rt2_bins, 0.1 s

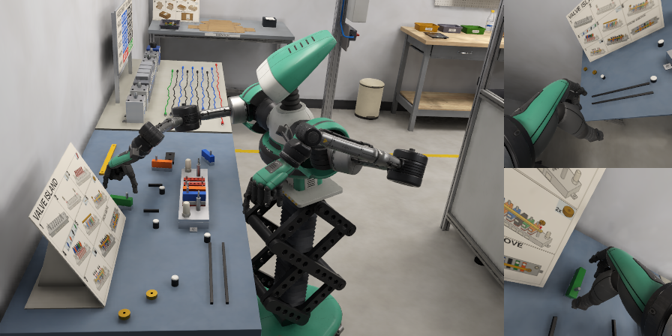R 644 -60 78, 1 1 -100, 81 -58 0, 61, tips 17 -4 125, 15 99 125, 6 43 74, -10 40 66, -21 40 59. L 380 423 222, 0 0 -100, -100 -1 0, 59, tips 15 3 125, 15 -97 125, 6 -44 74, -10 -40 66, -21 -39 59. Base. Camera 964 1438 897, -42 -79 -44, -89 44 7

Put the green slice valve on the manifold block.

0 128 128 128 128 128 128 90 127 127 128 128 128 128 128 128 128 128 128 128 128 128 128 128 128 128 128 128 128 99 128 128 128 128 128 128 128 128 128 128 128 128 128 128 128 128 128 128
